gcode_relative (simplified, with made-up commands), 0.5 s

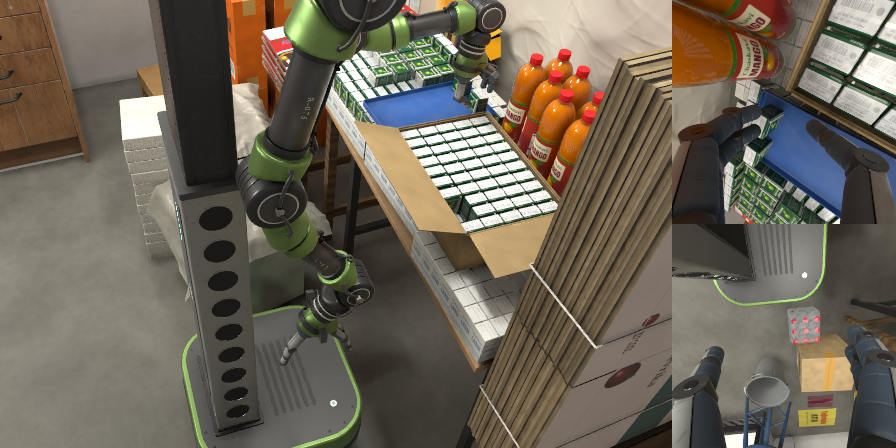R 57 -221 700, 0 0 -100, 100 0 0, 126, tips 0 -75 146, 12 74 147, -12 74 147. L 612 195 1009, 43 10 -90, -85 -28 -44, 47, tips 0 32 145, 12 -32 147, -12 -32 146. Base. Camera -231 -987 1976, 26 64 -72, 94 -33 5

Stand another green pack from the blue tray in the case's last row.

T1 G91 G1 X0.1 Y0.4 Z0.1
T2 G91 G1 X30.6 Y45.0 Z-8.4 A1.3 B-0.9 C-11.3 S47.3
